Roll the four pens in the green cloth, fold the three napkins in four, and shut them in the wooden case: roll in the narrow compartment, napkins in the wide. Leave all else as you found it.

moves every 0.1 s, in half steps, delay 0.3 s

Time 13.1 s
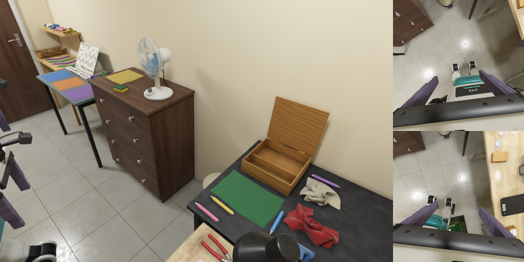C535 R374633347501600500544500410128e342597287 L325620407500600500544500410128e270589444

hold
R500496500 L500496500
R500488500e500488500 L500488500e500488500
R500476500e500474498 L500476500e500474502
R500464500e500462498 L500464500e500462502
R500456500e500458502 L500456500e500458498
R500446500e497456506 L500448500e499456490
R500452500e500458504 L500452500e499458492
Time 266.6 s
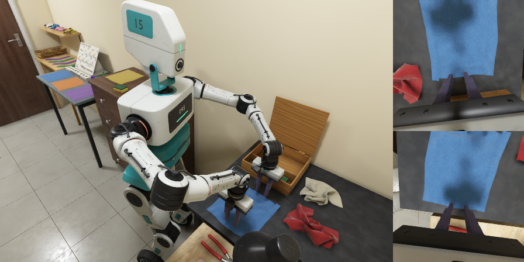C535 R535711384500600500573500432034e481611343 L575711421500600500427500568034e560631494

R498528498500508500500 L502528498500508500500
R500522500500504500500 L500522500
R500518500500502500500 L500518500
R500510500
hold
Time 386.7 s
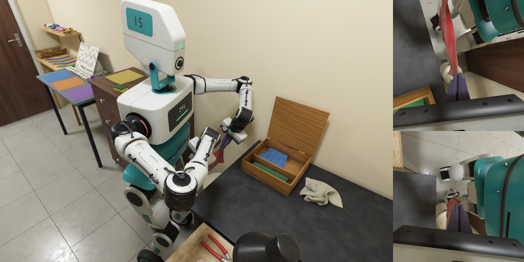C535 R493686437472592529437460566002e487617348 L533686476473592529436460566002e562622531

R551494439487508491500 L563494424487510489500e505490450
R551494437487508491500 L565494421487510489500e504488446
R549498439489508491500 L561496422487508491500
R545500443489510491500 L556500428487508491500
R542502448487510491500 L552502431487508491500
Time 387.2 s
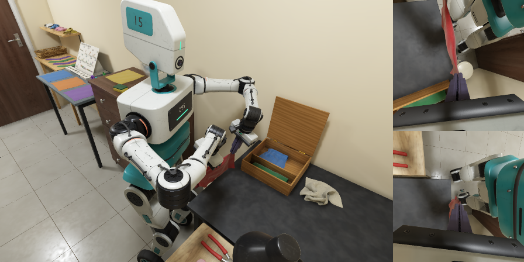C535 R504683425482596521439472575002e483611344 L546683460482596521439472574002e564619521

R538502450487508493500 L547504435487508491500
R535504452489508493500 L545504439489508493500
R534504451491508493500 L543504440489508493500
R531506453491506493500e490490495 L538506444491508493500
R529506457490506495500 L536508448491506493500
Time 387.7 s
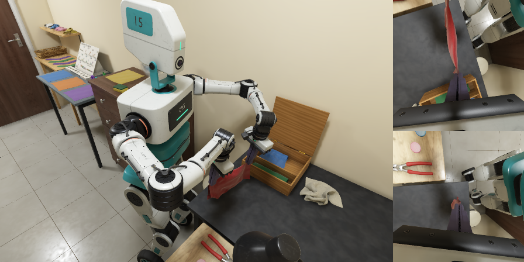C535 R516682410491599512444485582002e479609341 L561682441491599512444485581002e564618508

R526506463490506495500 L532508451491506493500
R524508466492506495500 L529506455490506495500
R521508470494504495500 L526506461492506495500
R517506474494504495500 L522506466494504495500
R510504485 L512504481
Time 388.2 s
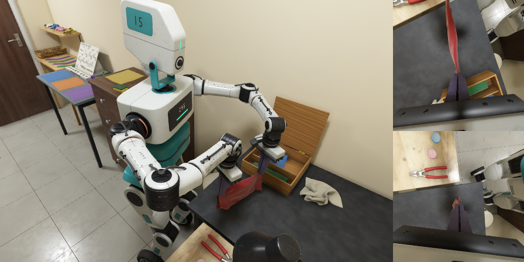C535 R525684398497600504449495586002e477608340 L572684426497600504449495586002e563619498

hold
L500500500
L500500500498500500500
hold
hold
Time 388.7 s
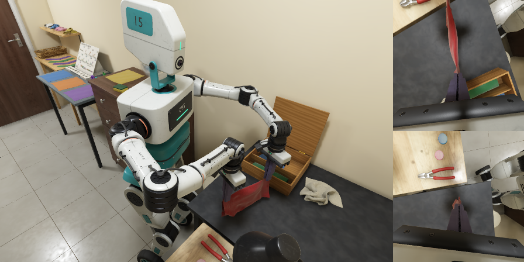C535 R528685392500600500451500587002e476608340 L577685419500600500451500587002e561619493

hold
hold
hold
hold
hold
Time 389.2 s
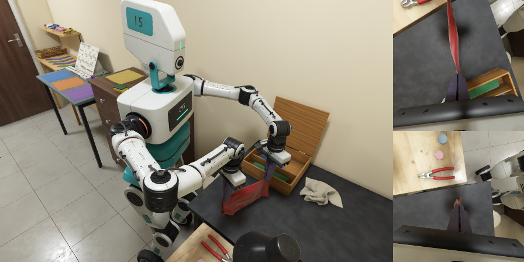C535 R528685393500600500451500587002e476608340 L577685419500600499451500587002e561620493

hold
hold
hold
R500510500 L500510500e500500498
R500522502 L498522502e500504498
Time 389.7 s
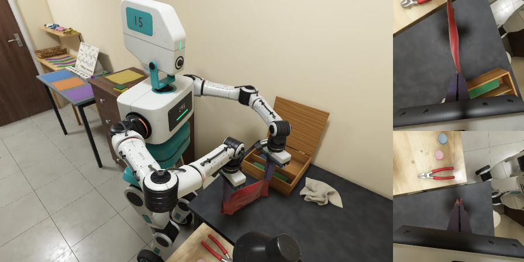C535 R528685393500600500451500587002e476608340 L577685419500600499451500587002e561620493

R500530504 L498530504e501510506
R497530506 L497532506
R491530513 L493530513
R488526521e510504505 L488524521
R483522530 L484522532
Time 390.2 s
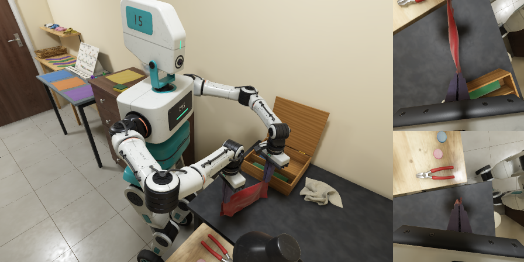C535 R528689393500600500451500587002e477610340 L576689420500600500451500587002e561620494

R480514538 L480516540
R477514542 L477514542
R477514542 L477514542
R480520540 L477520542
R480526540 L478526540
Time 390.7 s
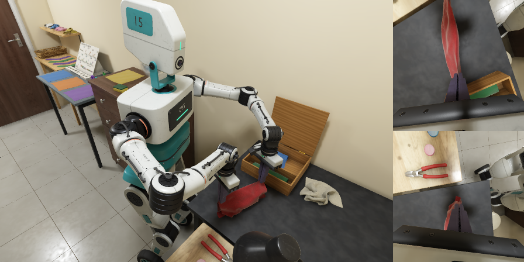C535 R524696399500600500451500587002e479613341 L573696426500600499451501587002e563624501

R480530536 L480530536
R482532534 L482534532
R483534530 L485534530
R485536527 L485536529
R487536523 L487536523
